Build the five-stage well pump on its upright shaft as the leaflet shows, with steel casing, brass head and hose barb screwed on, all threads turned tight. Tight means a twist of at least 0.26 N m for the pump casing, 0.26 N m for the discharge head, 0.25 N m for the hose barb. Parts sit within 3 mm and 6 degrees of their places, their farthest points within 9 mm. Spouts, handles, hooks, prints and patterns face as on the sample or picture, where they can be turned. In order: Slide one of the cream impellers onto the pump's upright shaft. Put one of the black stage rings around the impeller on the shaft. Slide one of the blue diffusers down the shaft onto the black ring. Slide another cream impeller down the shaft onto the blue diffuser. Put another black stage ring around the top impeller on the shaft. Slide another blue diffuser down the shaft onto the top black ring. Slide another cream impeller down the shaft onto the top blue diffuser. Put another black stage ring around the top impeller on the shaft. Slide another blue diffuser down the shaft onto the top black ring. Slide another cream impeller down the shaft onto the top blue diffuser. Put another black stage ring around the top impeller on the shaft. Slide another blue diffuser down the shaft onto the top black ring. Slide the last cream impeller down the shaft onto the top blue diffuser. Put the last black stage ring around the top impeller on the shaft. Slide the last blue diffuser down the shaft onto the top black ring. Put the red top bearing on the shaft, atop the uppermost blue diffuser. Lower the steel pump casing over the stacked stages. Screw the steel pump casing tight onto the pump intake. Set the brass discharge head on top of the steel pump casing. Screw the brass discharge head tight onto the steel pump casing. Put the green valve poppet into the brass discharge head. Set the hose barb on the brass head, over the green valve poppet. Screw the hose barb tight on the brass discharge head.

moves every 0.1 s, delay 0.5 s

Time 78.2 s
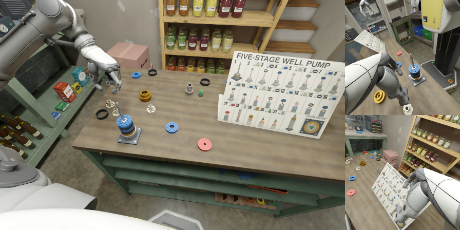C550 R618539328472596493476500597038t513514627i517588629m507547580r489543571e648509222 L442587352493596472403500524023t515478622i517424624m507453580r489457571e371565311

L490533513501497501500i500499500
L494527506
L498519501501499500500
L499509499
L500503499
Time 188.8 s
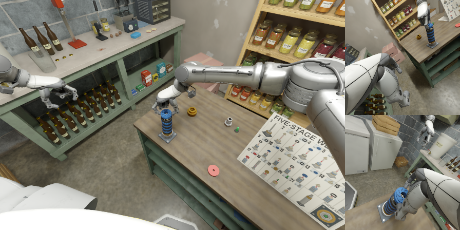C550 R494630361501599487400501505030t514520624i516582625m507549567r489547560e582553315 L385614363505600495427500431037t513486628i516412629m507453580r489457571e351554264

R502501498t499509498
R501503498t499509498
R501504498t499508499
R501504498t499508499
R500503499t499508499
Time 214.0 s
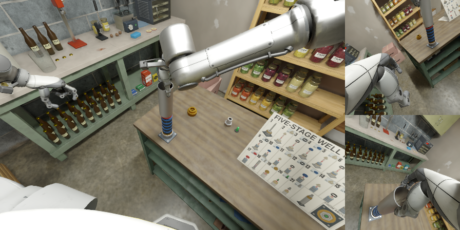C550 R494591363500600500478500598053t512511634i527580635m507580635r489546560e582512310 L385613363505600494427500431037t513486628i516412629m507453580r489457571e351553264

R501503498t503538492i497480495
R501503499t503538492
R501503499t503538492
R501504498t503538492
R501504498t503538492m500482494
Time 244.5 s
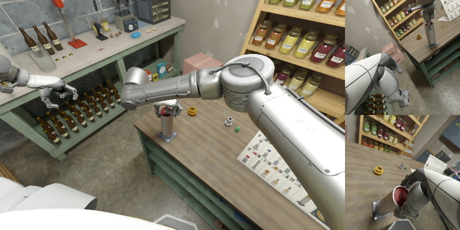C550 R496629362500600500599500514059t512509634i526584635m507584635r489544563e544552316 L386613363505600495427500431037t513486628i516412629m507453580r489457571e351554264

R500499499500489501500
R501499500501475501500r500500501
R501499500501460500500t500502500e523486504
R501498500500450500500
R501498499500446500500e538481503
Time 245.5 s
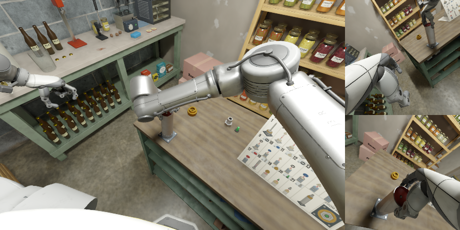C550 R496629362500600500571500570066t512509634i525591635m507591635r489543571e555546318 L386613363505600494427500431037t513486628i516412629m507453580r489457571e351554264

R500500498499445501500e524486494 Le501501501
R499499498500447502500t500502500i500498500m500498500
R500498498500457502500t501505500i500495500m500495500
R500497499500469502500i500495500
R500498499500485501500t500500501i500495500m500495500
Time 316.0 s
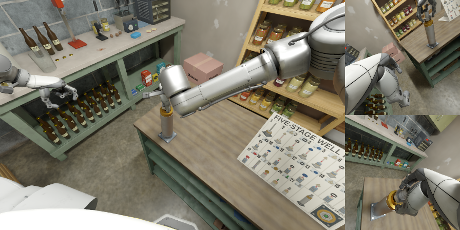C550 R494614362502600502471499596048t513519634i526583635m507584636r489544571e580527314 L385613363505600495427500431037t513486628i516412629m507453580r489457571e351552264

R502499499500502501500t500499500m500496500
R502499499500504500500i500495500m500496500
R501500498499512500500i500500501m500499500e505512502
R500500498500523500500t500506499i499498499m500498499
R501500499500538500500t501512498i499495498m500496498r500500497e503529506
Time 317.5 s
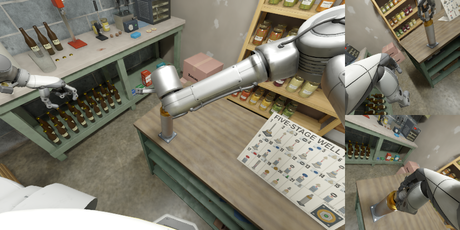C550 R494614362500600501516499599032t515526634i526573635m507574635r489544566e572530316 L385613363505600495427500431037t513486628i516412629m507453580r489457571e351552265

R501499498500530499500t500499500i500501500m500501500
R501499497500517500500
R501499498500505500500t500499500i500501500m500501500e491502498
R501499498500490500500m500501500e500495500
R501499498501475500500t500497500i500503500m500503500
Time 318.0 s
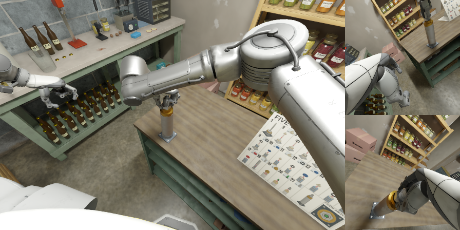C550 R495614362501600500592499538032t514525634i526573635m507574635r489545562e548536317 L386613363505600495427500431037t513486628i516412629m507453580r489457571e351552264

R501499498501461500500t499494500i500508500m500507500r500499503
R501499499500450500500t499494500r500499505
R501499499500446500500t500497500r500499506e538483501
R501499498500445501500i499502500r500500505
R501498497500444501500t500501500r500500503e549487497
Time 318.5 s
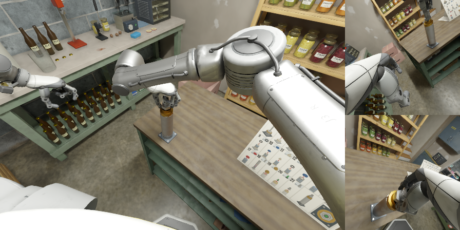C550 R495615362502600499599499516036t514523634i526575635m507576635r489545563e542538316 L386613363505600494427500431037t513486628i516412629m507453580r489457571e351552264

R501498498500444501500
R501498498500444501500e547498494
R501499498500445501500
R502499498500445501500e536495491
R502500498499446501500t500503500i500499500m500498500
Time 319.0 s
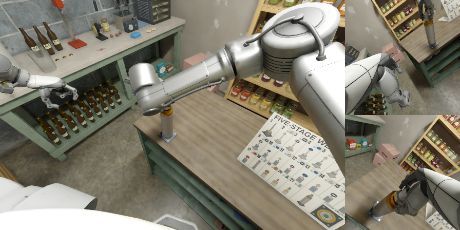C550 R494614362502600501551498586049t513518634i526583635m507583635r489543570e561530317 L386613363505600495427500431037t513486628i516412629m507453580r489457571e351552264

R501498499499455502500t501506500i500495500m500495500e499475494
R500497500500467502500m500495500
R501497500500483502500t501505500i500495500m500495500
R501497500500496501500t501505500i500495500m500495500
R502498499500502501500t500500499m500495500
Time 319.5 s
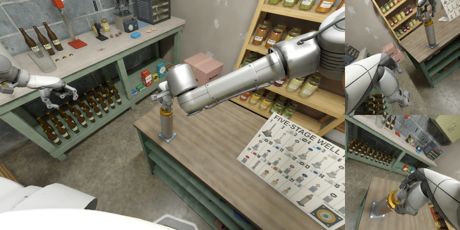C550 R494615362502600502452499588048t513518634i525583635m507583635r489543571e583526313 L385613363505600495427500431037t513486628i516412629m507453580r489457571e351552264

R502499498500504500500i500495500m500495500
R501500498500512500500t500502500i501500500m500499500
R500500498500523500500t501509499i500497499m499496498
R501500499500537500500t501515498i499495499m499494498r500500497e503528506
R502500499500549500500t501517496i499493498m499491497
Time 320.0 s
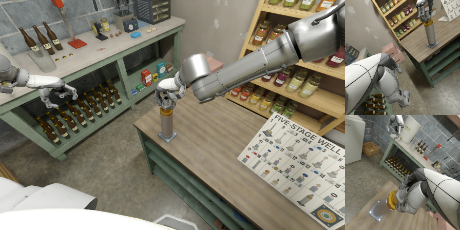C550 R494614362499600501416499554036t514524635i525576635m507576635r489543571e582516311 L385613363505600495427500431037t513486628i516412629m507453580r489457571e351552264

R501499499501555500500t501516496r500500497e470514510
R500499500501555499500t501516496i499492498m500490497r500500497
R501499500501555499500t501515497r500500497e451503508
R502499499500555499500t501516496r500500497
R501499499500555499500t501517496r500501497e446508504
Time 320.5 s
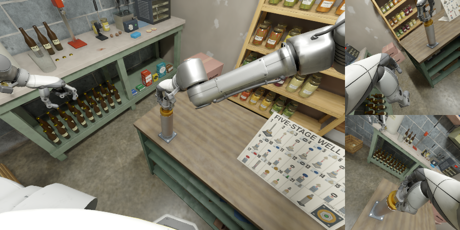C550 R494614362500600501439499579033t514526634i526574635m507575635r489544570e586526313 L385613363505600494427500431037t513486628i516412629m507453580r489457571e351552264

R501499499500555498500t501517496m499492497r500501497
R502499498500555498500t501517496i499494499r500501497
R502499498500553499500t501513497i499496499m500494498
R501499498500543499500t500504499i500498499m500498499r500500501e462516496
R501499498500530499500t500499500i500500499m501500500e469506495
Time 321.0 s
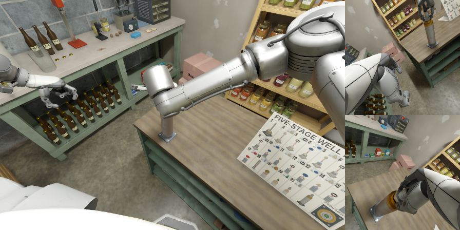C550 R494614362500600501535499594032t514526634i526573635m507574635r489544565e567530317 L385613363505600495427500431037t513486628i516412629m507453580r489457571e351552264

R501499498500515500500i500501500m500501500
R501498498500505500500t500499500
Ri500501500m500501500
R501499498t500497500i500503500m500503500
Rt499494500i500508500m500507500r500499503
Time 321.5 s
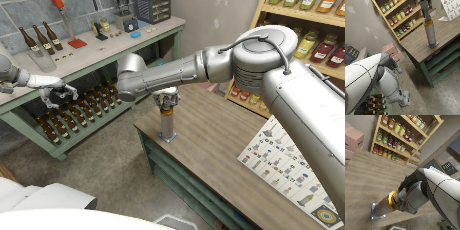C550 R495615362502600499597499525032t514525634i526573635m507574635r489545562e545539316 L386613363505600494427500431037t513486628i516412629m507453580r489457571e351552264

Ri499508501m500507500r500499505
R501499498501501500500t500497500r500499506
R501499499501500500500i500501500r500500505
R501499499500489500500
R501499499500475500500e513489501
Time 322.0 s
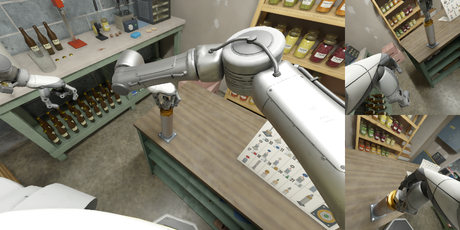C550 R495614362502600499599498511037t514523634i526575635m507576636r489545563e541539316 L386613363505600495427500431037t513486628i516412629m507453580r489457571e351552264

R501499498500461500500t500501500r500500501
R501498498500451500500
R501498498500446501500e540485502
R501499498500445501500
R501500497500445501500e545490498
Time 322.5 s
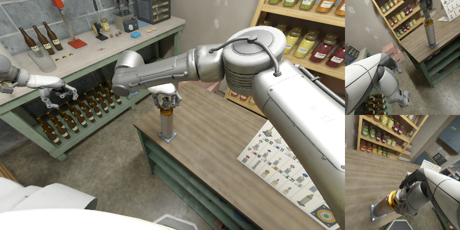C550 R495614362502600500599498517049t513518634i526583635m507583636r489544570e542538316 L386613363505600494427500431037t513486628i516412629m507453580r489457571e351552264

R501500498500445501500
R501498498500445501500e549496493
R502499498500445501500
R502499498499445501500e536494491
R501499499499447502500t500502500i500499500m500497500
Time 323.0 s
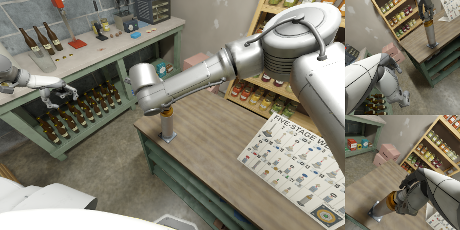C550 R494615362502600501550498587048t513519634i526582635m507583636r489544571e561530317 L386613363505600495427500431037t513486628i516412629m507453580r489457571e351552265

R501498500500456502500t501505500i500495500m500494500e500475494
R501498500500467502500t501505500
R500497500500483501500t501505500i500495500m500494500
R500497500500496501500t501504500i500495500m500494500
R501498499500502501500t500499500m500494500
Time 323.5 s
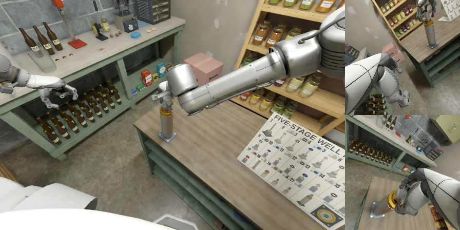C550 R494615361502600502452499588048t513519634i526582635m507583636r489544571e583526313 L385613363505600495427500431037t513486628i516412629m507453580r489457571e351552264

R502499499500505501500i500496500m500494499
R502500498500512500500i500495500m499499499
R501500498500523499500t500502500i499500500m499497499
R501500499500538500500t501509499i499498499m499494498r500500499
R502499499500549500500t501514497i499495498m500491497r500500497e488523508
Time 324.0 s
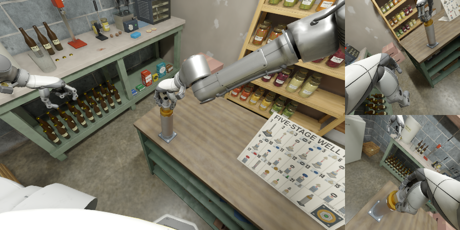C550 R494615362499600502416499554036t514524634i526576635m507575636r489544571e581516311 L385613363505600495427500431037t513486628i516412629m507453580r489457571e351552264

R502499499500554500500t501516496i499493498m500490496
R501499499501556499500t501514496i499492498r500500497e457507510
R501499499501556499500t501514497r500500497e448504509
R501499499501556499500t501514497m499490497r500500497
R502498498500556499500t501515497i499494499r500500497e446509504
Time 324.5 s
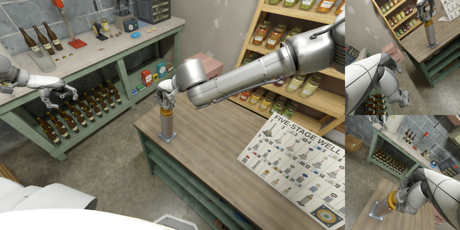C550 R494615362500600501439499579034t514524634i526573635m507574636r489544571e586526313 L385613363505600495427500431037t513486628i516412629m507453580r489457571e351552264

R502498498500555499500t501515497r500501497
R501499498500555498500t501515497r500501497
R501499497500553498500t501512498i499496499m500493498r500500498e452520497
R501498497500543499500t500504499i500499499m500498499r500499501
R501498497500530499500t500499500i500501500m500501500r500499502
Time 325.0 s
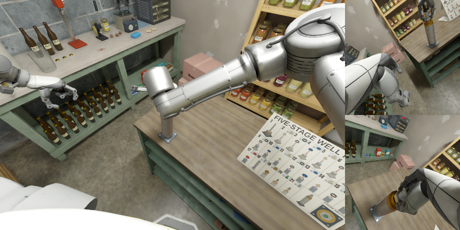C550 R494615362500600501535499594031t514525634i526572635m507573635r489544566e567531317 L385614363505600495427500431037t513486628i516412629m507453580r489457571e351552264

R501499497500517499500
R501499498500505500500t500499500i500501500
R501499498500489500500t500499500i500501500m500501500
R501499498500475500500t500497500i500503500m500503500e508485501
R501498498501461500500t499493499i500508500m500509499r500500502
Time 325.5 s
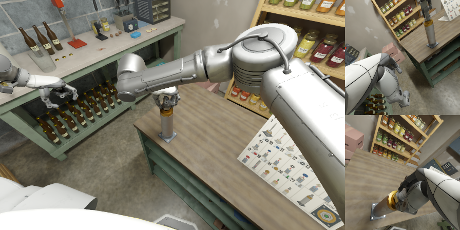C550 R495615362501600500597499525032t514525634i526573635m507574636r489544563e545538316 L386613363505600495427500431037t513486628i516412629m507453580r489457571e351552264

R501498498500451500500t499494500i499508500r500500504e532480502
R501499498500446501500t500497500m500505500r500500505
R501499499500445501500t500501500m500501500r500500504e543486500
R501500498500445501500t500502500r500500503
R501499498500445501500e549492495
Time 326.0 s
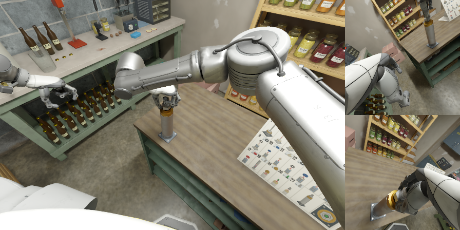C550 R495615362502600499596498527037t514522634i526575635m507576636r489544564e544537316 L386613363505600494427500431037t513486628i516412629m507453580r489457571e351552264

R501499498500444501500
R501498498500444501500e544498492
R502499498499445501500
R502499498499447501500t500501500i500499500m500498500e517486493
R501499499500456502500t501505500i500496500m500495500
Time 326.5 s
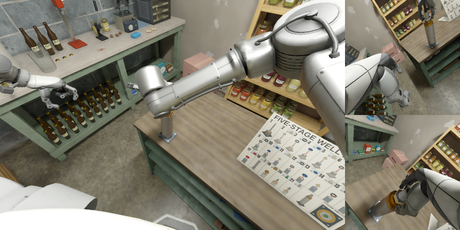C550 R494615362502600501532498595049t513518634i525583635m507583635r489543570e566529317 L386613363505600495427500431037t513486628i516412629m507453580r489457571e351552264

R500498500500467502500
R500498500500483502500i500496500m500495500
R501497500t501503500i500496500m500495500
R502499499500501501500t500503500i500496500m500495500
R502499499500504500500t500499500i500496500m500495500
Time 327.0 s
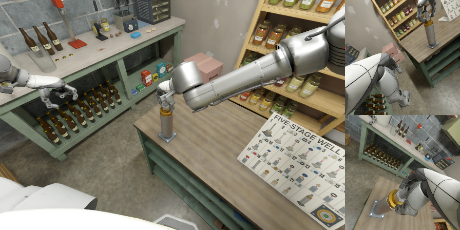C550 R494615361502600501436500577048t513518634i525583635m507583635r489543571e584523313 L385613363505600495427500431037t513486628i516412629m507453580r489457571e350552264

R501500498500513500500i500496500m500499500
R501500498500523500500t499500500i500501500e508523504
R502500499500537500500t500507500i500499500m500497499r500500499
R501499499500549500500t501513498i499496499m500493498r500500497e487522508
R501499499500554500500t501516496i499493498m499491497
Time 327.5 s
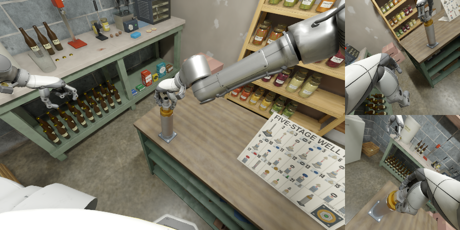C550 R494615362499600502416498555036t514523634i525576635m507575635r489543571e583517311 L385613363505600495427500431037t513486628i516412629m507453580r489457571e351552264

R500499499501555499500t501514496r500500497e457507510
R500499499501556499500t501515496i499492498m499490497r500500497e448504509
R501499499501556499500t501515497r500500497
R501498499500555499500t501516497i499493499r500500497e446509504
R501498499500555499500t501516497r500501497
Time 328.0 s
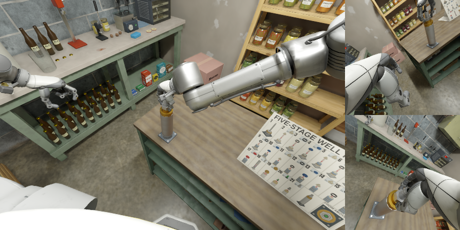C550 R494615362500600501456499590033t514525634i526575635m507575636r489543570e584528313 L385613363505600495427500431037t513486628i516412629m507453580r489457571e351552264

R501498498500556499500t501517496i499494499r500501497
R501499498500553499500t501513497i500496499m500494498r500500498e452517497
R501499498499543499500t500504499i500499499m500498499r500499501
R500498497500530499500t500499500i500501500m500501500r500499502
R501499498500516499500
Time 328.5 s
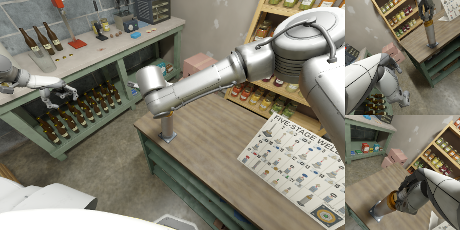C550 R495615362500600501554499584032t514525634i525573635m506573635r489543565e562532317 L385614363505600495427500431037t513486628i516412629m507453580r489457571e351552264

R501499498t500499500
R500499497500501500500t500499500i500501500m500501500
Rt500497500i500503500m500503500
R501499498t499494500i500508500m500509500r500500502
Rt499496500i499509500r500500504
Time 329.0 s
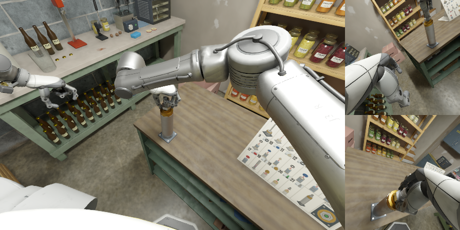C550 R495615362501600500599499516034t514524634i526574635m506574636r489543564e543539316 L386613363505600495427500431037t513486628i516412629m507453580r489457571e351552264

Ri500506500m500505500r500500505
R501499499500501500500i500501500r500500504
R501499499500498500500r500500503
R500499498500487500500
R501498498500473500500
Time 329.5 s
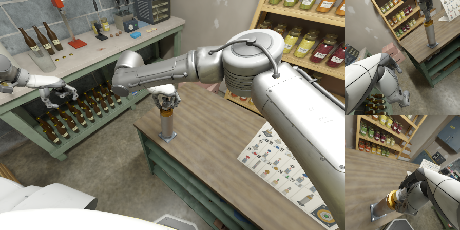C550 R495615362502600499599498511042t514520634i526578635m506578636r489543565e541540316 L386613363505600495427500431037t513486628i516412629m507453580r489457571e351552264

R502498499501459500500
R502499498500449501500e535484503
R501499498500445501500
R501499498500445501500e544486499
R501500498500445501500
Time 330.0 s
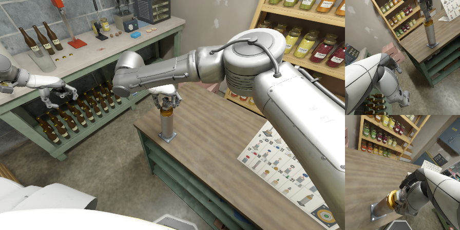C550 R495615362502600499598498518049t513518634i525583635m506583636r489543571e543539316 L386613363505600494427500431037t513486628i516412629m507453580r489457571e351552264

R501499498500445501500e548494495
R501499498500445501500
R501499498500445501500e541498492
R502499498499445501500
R502499499499448501500t500503500i500498500m500497500e514483493
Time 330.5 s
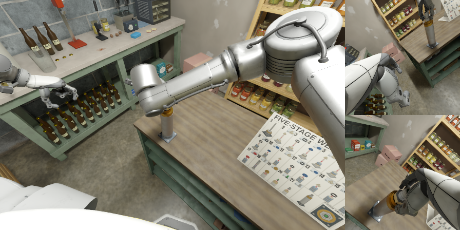C550 R494615362502600501546498589049t513518634i526583635m506583636r489543571e562531317 L386613363505600495427500431037t513486628i516412629m507453580r489457571e351552264

R501498500500458502500t501505500i500495500m500495500
R500497500500471502500t501505500m500494500
R501497500500486502500t501504500i500496500m500494500
R501498500500498501500t501504500i500496500m500494500
Rt501504500i500496500m500494500
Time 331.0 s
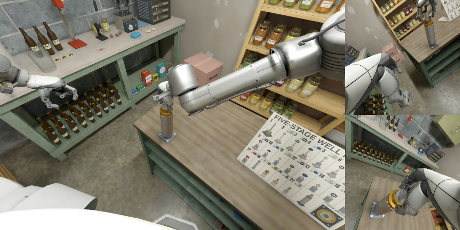C550 R494615361502600502448500586049t513518634i526583635m506583636r489543571e584527313 L385613363505600495427500431037t513486628i516412629m507453580r489457571e351552264

R502499499500506500500t500499500i500496500m500494500e499503501
R501500499500514500500i500496500m500499499
R501500498500526500500t500505499i500499500m500496498
R502500499500540500500t501512498i499497499m500494497r500501498e503530506
R502500499500551500500t501517496i499494498m500491497r500500497
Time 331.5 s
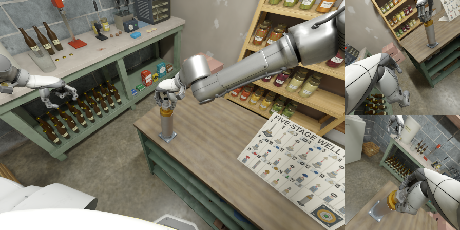C550 R494615362499600502416498554036t514523634i525577635m506575636r489543571e583518312 L385613363505600494427500431037t513486628i516412629m507453580r489457571e351552264

R501499499501555500500t501515497i499493498m500490497r500500497e468513510
R501499499501556499500t501515497r500500497
R501499499501555499500t501514497r500500497e450503508
R501499499500555499500t501515497m499490497r500500497
R501499499500555499500t501515497r500501497
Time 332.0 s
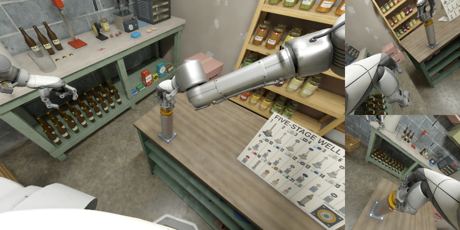C550 R494615362500600501442499581033t514525634i526574635m507574636r489543571e586527313 L385613363505600494427500431037t513486628i516412629m507453580r489457571e351552264

R502499499500555499500t501516497r500501497e448513501
R502499498500555499500t501516496r500501497
R501499497500551498500t501511498i499497499m500494498r500500499e449506495
R501499497500540499500t500503500i500499500m500499500r500500501
R501499497500527499500t500499500i500501500m500501500
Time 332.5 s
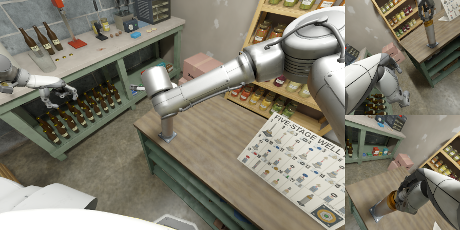C550 R494615362500600501539499592032t514526634i526573635m507574636r489544565e567532317 L386613363505600495427500431037t513486628i516412629m507453580r489457571e351552264

R501499498500514500500e483505497
R501499498500502500500t500499500i500501500m500501500
R500499498500487500500i500501500
R500499498500472500500t499497500i500504500m500504500
R501499499501458500500t499494499i500509500m500509499r500499503
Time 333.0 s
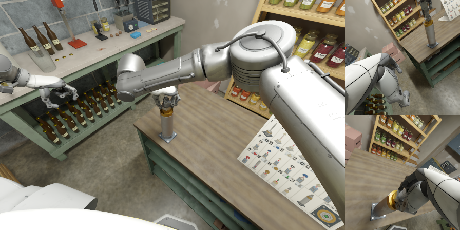C550 R495615362502600500597499523033t514525634i526573635m507574636r489545562e544537316 L386613363505600494427500431037t513486628i516412629m507453580r489457571e351552264

R501499499500449500500r500499505
R502499498500446500500t500498500i500504501m500504500r500499506e540483501
R502499498500445501500i500501500
R501499497500445501500r500500503e549489497
R500499498500445501500
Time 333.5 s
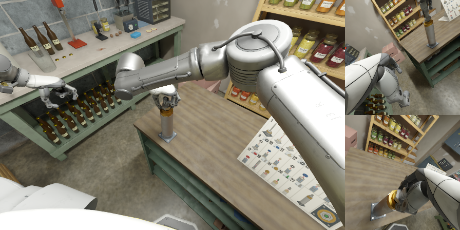C550 R495615362502600499595498530037t514522634i526576635m507576636r489545563e544536316 L386613363505600495427500431037t513486628i516412629m507453580r489457571e351552264

R500499498500444501500e547499494
R501499498499444501500
R502499498499445502500e531493492
R502499499499448502500t500503500i500498500m500497500
R502498499500457502500t501505500i500495500m500494500
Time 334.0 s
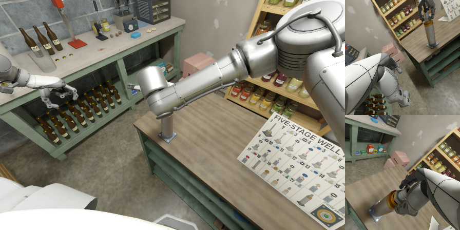C550 R494615362502600501528498596049t513518634i526583635m507583636r489543570e566528316 L385613363505600495427500431037t513486628i516412629m507453580r489457571e351552264

R500497500500471502500t501505500
R500497500500487501500t501505500i500496500m500494500
Rt501504500i500496500m500494500
R502499499500502501500t500499500i500496501m500494500
R502499499500506501500i500496501m500499500
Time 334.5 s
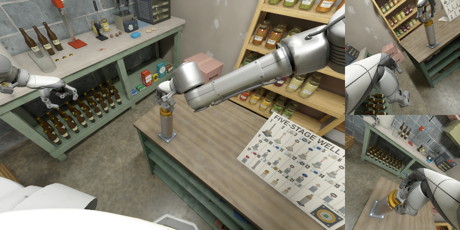C550 R494616361501600501433500574048t513519634i526583635m507583636r489543571e584523312 L385613363505600495427500431037t513486628i516412629m507453580r489457571e350552264

R501500498500514500500i500495500e508515502
R501500498500525500500i500493500
R501500499500540500500t500506499i499496499m500495498e502527506
R502499499500551500500t501512498i498494498m499492497r500500497
R502499499501555499500t501517497i498492497m499490497e467512510
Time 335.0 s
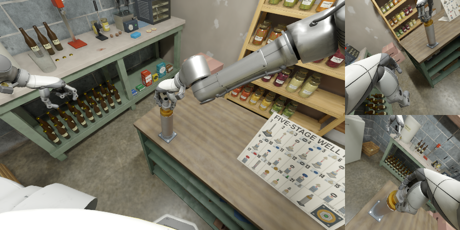C550 R494615362499600501417499555036t514523634i526576635m507574636r489543571e582517312 L385613363505600495427500431037t513486628i516412629m507453580r489457571e351552264

R501499499501555499500t501515497i498491497m499490497r500500497e455503509
R501499499501555499500t501514497r500500497
R502499498500555499500t501514497r500500497e447508506
R502499498500555499500t501515497i499492498m500491497r500500497
R502499498500555498500t500515497r500501497e447514501
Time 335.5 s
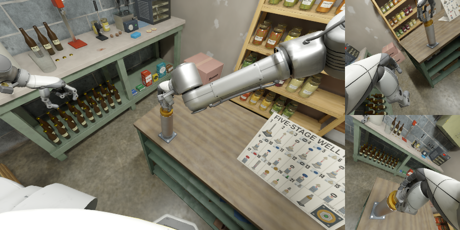C550 R494615362499600501460499591033t514525634i526573636m507574636r489543570e584528314 L385613363505600494427500431037t513486628i516412629m507453580r489457571e351552264

R502499497500555498500t500515496r500501497
R501499497500551499500t500510498i499495499m500494498r500500499
R501499497500540499500t500502500i500499500m500499500r500499501
R501499497500527499500t500499500i500501500m500501500r500499502
R501499497500513499500
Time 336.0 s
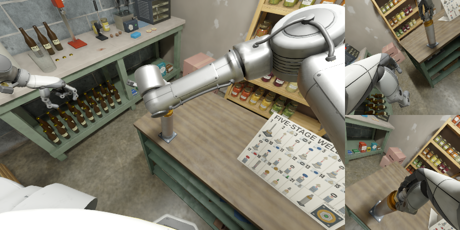C550 R495615362500600501557499582031t514525634i526572635m506574636r489544565e561532317 L386613363505600494427500431037t513486628i516412629m507453580r489457571e351552264

Rt500499500i499501500m500501500
Rt500499500i499501500
Rt499496500i499504500m500503500
Rt499493499i499510499m500508499r500500503
Rt499495500i499511499r500500504
